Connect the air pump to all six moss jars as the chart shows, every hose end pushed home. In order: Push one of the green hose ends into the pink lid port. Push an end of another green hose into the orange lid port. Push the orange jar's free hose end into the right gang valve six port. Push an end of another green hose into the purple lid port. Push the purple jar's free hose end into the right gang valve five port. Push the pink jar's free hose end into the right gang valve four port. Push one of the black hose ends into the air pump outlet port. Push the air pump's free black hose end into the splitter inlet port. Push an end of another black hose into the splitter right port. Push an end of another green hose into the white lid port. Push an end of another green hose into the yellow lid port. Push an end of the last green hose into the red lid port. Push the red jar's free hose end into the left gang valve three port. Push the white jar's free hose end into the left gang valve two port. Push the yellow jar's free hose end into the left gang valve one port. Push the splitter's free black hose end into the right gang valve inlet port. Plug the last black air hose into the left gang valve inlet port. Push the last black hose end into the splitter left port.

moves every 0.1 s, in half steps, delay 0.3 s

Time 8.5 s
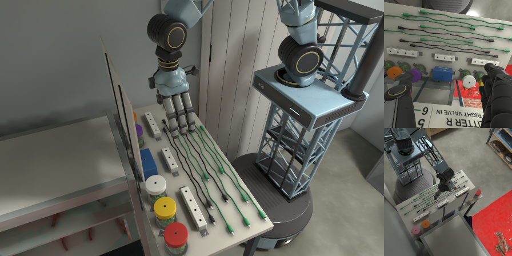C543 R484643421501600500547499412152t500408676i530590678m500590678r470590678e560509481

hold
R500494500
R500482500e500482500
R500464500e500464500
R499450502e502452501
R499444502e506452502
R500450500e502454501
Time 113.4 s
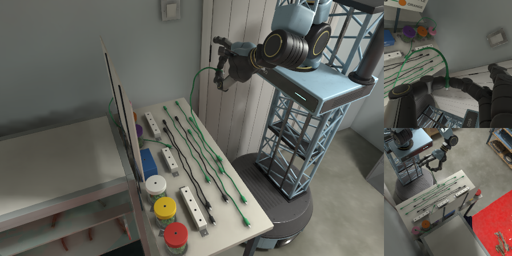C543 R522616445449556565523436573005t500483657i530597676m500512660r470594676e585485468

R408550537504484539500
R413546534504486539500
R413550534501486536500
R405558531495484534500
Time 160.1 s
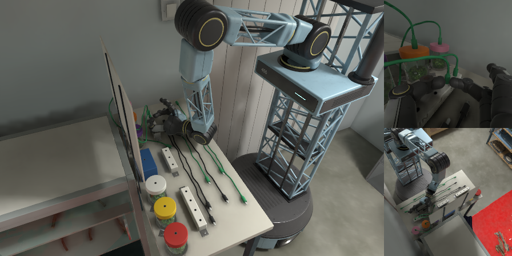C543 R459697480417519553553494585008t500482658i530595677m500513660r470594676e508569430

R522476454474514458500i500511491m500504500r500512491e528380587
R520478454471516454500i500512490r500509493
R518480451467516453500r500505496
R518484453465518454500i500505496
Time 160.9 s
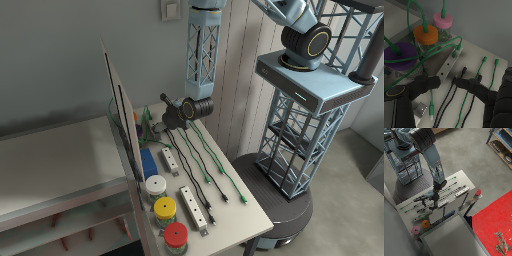C543 R472688460452573549564490576029t500473658i530623658m500525660r470623658e521526453

R506510481467518468500e473506594
R506516483466518470500r500502498
R505518485463520473500
R506520489462520475500e464534608
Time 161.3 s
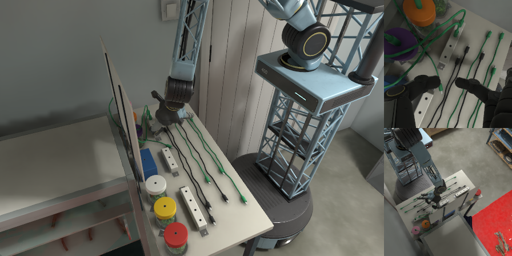C543 R475687452480592533571490570029t500472658i530625657m500525660r470623659e520520471

R506526489464520475500r500503497
R506532487465520478500
R505542491466518480500e457576623
R504546493472514484500
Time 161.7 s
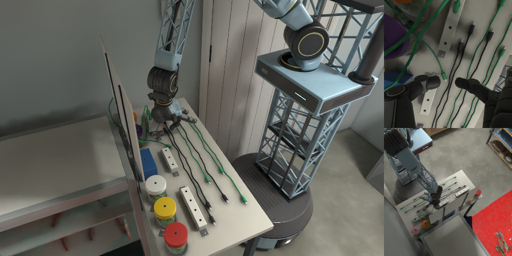C543 R477691448501599511578492562029t500472658i530625657m500525660r470623659e514525490

R504546495477510488500
R504536495484508492500
R503520499
hold
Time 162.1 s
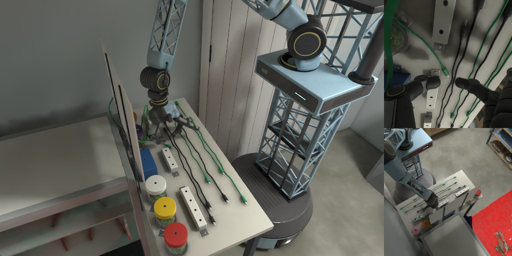C543 R478698445515598490584493553029t500472658i530625657m500525660r470623659e506537511

hold
hold
R499510502507500504500
R498518499513500511500
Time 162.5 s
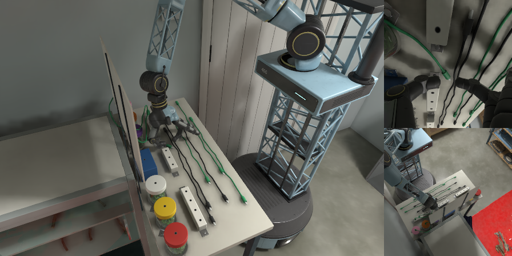C543 R479703444518597482586494551029t500472658i530625657m500525660r470623659e503544517

R497520495515502511500
R499514497512502508500
R499510502507500504500
hold
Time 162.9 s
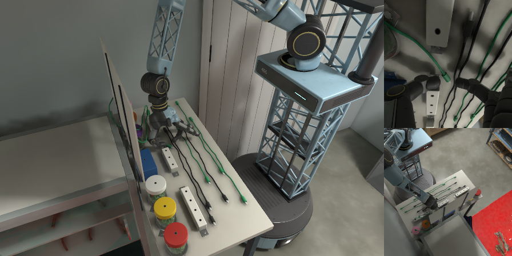C543 R478705445515598486586494550029t500472658i530625657m500525660r470623659e503542512

R500504500
hold
hold
Rt500501501m500498500r500502498
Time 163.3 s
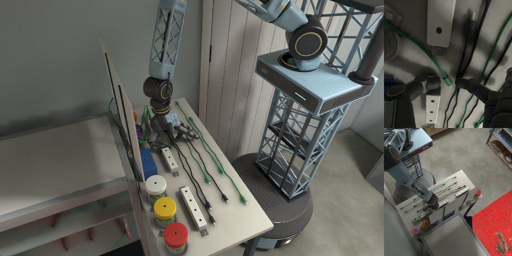C543 R478707445511599491587495550028t500473658i530625657m500525660r470623659e503540504

Rt500504501m500495500
Rm500495500
Rt500504501m500495500
Rt500503500m500495499
Rt500503500m500495500
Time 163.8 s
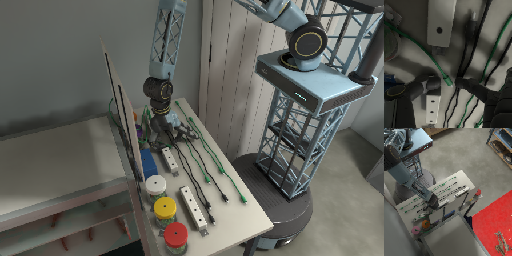C543 R478707444510599491587495550025t500474658i530625657m500523660r470622660e503540503

Rt500503500m500495500
Rt500503500m500495500
Rt500499500m500498500
Rt500504497i500497503m500491494r500501499
